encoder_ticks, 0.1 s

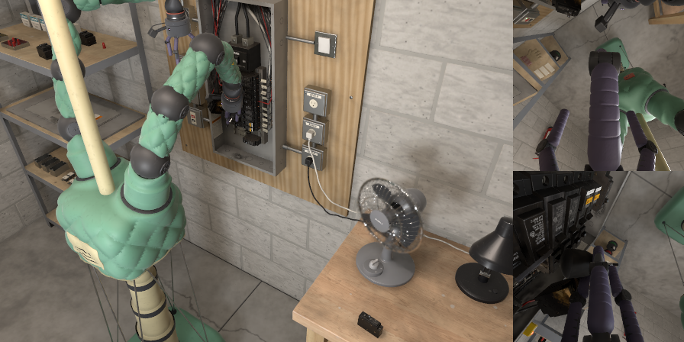R joints -8 22 23 95 -6 23 43, 582 -51 348, 29 33 -90, -47 -77 -43, 32. L joints -33 19 -7 93 -17 87 36, 435 40 641, 0 0 -100, 0 -100 0, 102. Torso joints 480. Camera -624 -1066 1231, 65 48 -60, 58 -82 -3
1956,2298,2312,3127,1979,2312,2534,32,1670,2260,1965,3106,1857,3040,2455,102,480

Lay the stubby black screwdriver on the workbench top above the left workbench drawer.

1982,2236,2339,3206,1988,2267,2502,0,1669,2259,1965,3107,1857,3040,2456,102,480
